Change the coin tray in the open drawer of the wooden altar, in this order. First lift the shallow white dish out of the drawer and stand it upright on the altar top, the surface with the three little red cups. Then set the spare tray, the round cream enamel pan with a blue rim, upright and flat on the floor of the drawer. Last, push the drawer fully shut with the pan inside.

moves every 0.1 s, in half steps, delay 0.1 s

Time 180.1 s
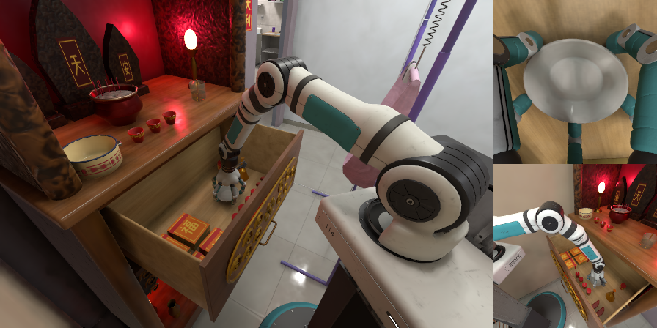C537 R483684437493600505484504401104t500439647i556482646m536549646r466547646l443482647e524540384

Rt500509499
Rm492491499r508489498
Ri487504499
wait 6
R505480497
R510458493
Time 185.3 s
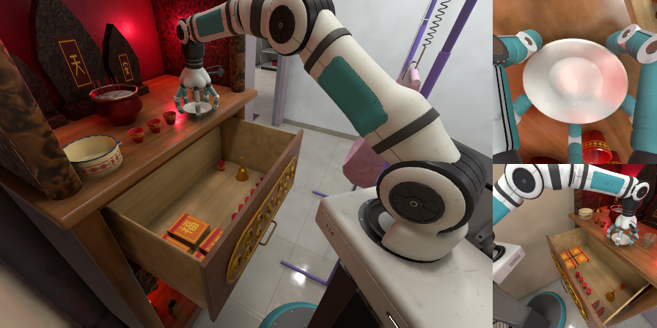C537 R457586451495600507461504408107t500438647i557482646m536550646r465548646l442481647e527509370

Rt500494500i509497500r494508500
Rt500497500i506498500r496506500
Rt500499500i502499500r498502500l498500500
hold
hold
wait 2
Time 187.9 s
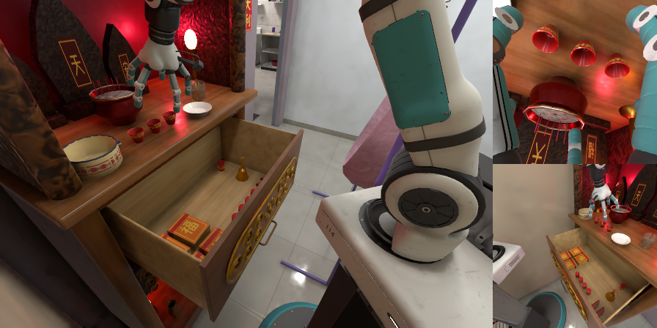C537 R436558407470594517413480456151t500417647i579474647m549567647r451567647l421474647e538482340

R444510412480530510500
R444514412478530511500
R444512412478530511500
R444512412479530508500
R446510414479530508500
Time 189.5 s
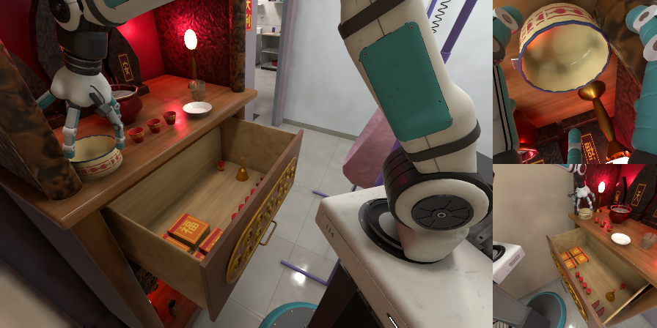C537 R408564365462593501408463513151t500417647i579474647m549567647r451567647l421474647e527486331

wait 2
R501506504500496497500
R496514508499488496500
R489528513501482494500
R489538513501482494500
R492550506501488494500
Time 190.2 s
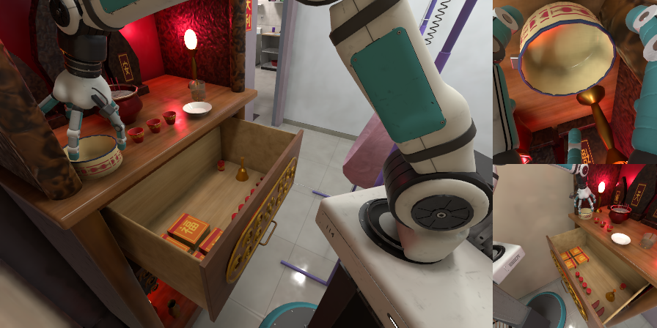C537 R407569367466594498406466504151t500417647i579474647m549567647r451567647l421474647e521491334

R497552502
R502548499500498500500
R503536498
R503520498
hold
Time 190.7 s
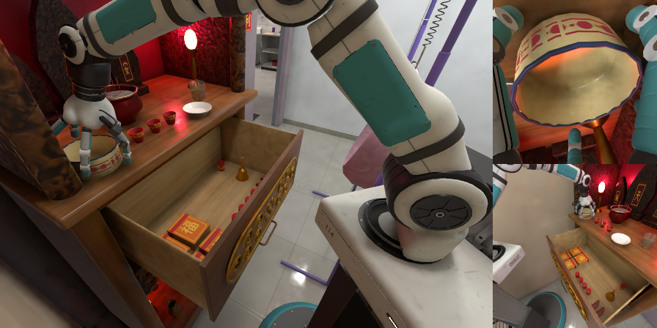C537 R405582367468595497405468500151t500417647i579474647m549567647r451567647l421474647e518494335

hold
Rt500503500i498501500m499499500r501499500l501501500
Rt500506500i495502500m497496500r503496500l504502500
hold
Ri495502500m497496500r503496500l504501500
Ri495502500m497496500r503496500l504501500
Rt500501500i495502500m497496500l504501500
Rt500502500i495502500m497496500r503496500l504501500
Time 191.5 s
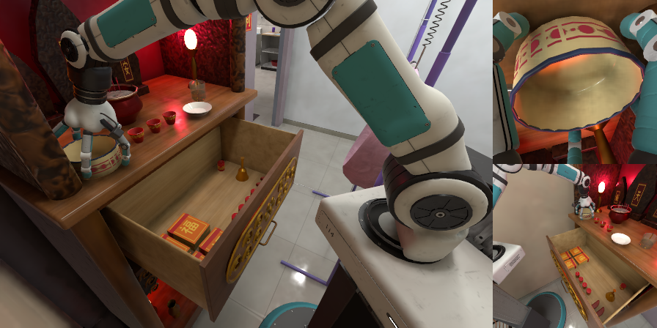C537 R405582367468595497405468500135t500423647i570477647m544560647r456561647l428477647e518494335

Rt500503500i495501500m497496500r503496500l504501500
Rt500503500i495501500m497496500r503496500l504501500
Rt500504500i495501500m497496500r503496500l504501500
Rt500504500i495502500m500501500r503496500l504501500
Rt500504500i500501500r503496500l504502500
Rt500499500r500501500l504502500
Rl504502500
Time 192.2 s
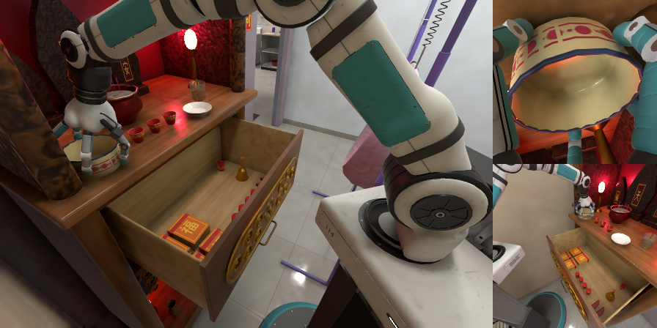C537 R405582367468595497405468500127t500427647i566479646m542558647r459557647l436479647e518494335

Rl505501500
Rt500505500i495501500m497496500r503496500l504501500
Rt500510500i488503500m493490500r507490500l510503500
Rt500514500i482505500m489485501r511485500l516505500
Rt500513500i481506500m490485500r511485500l517505499
Rm490485501
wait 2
R507482510500506500500
R513464518500514500500
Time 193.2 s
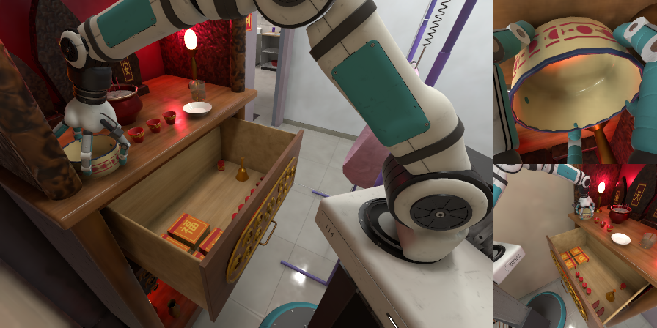C537 R405581368468595497405468502123t500430646i565479646m541557647r461555647l438480647e518494336

R537448520501520502500
R564444513500524500500
R589448500500522500500
R604460487500518500500
R609470481500518500500
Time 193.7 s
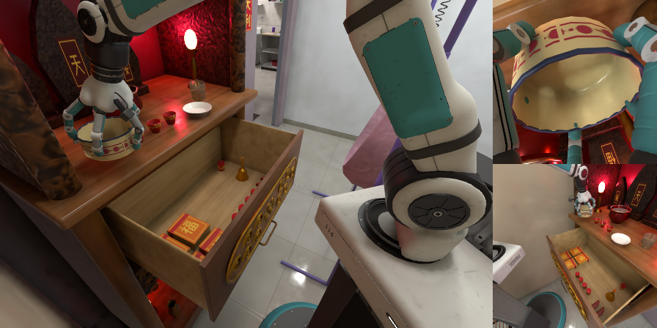C537 R423569370467594504408467520123t500430646i565479646m541557647r461555647l438480647e535481331

R612476484502518499500
R610492493500520497500
R610510503499522498500
R604532514499522498500
R595548523499522498500
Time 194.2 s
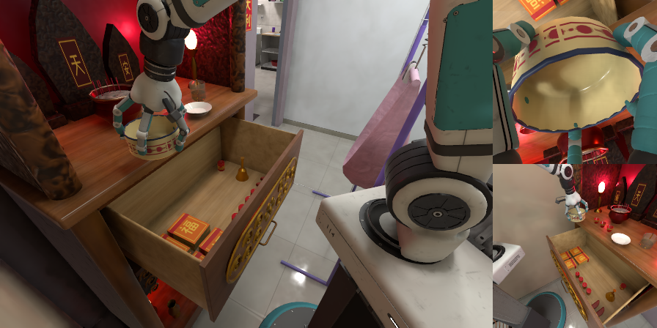C537 R452570370469594510413467538122t500430646i565479646m541557647r461555647l438480647e557472323

R583564530499522498500
R574572535500522497500
R568578540502520499500
R562582542500520500500
R551586544500518500500m489486500
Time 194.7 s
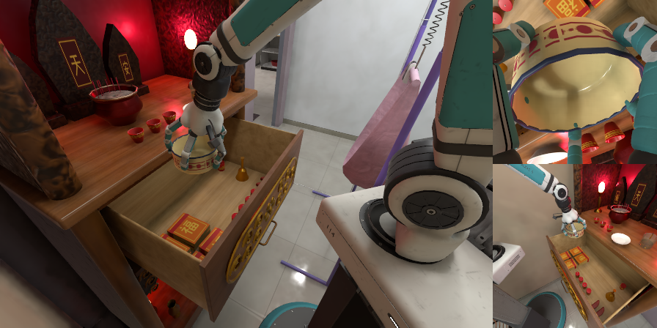C537 R472590380472595516422468554122t500430646i565479646m541557647r461555647l438480647e559472325

R541588547502518499500
R529592551502516499500
R517594554500514500500
R505592558500512500500
R495592558500510500500
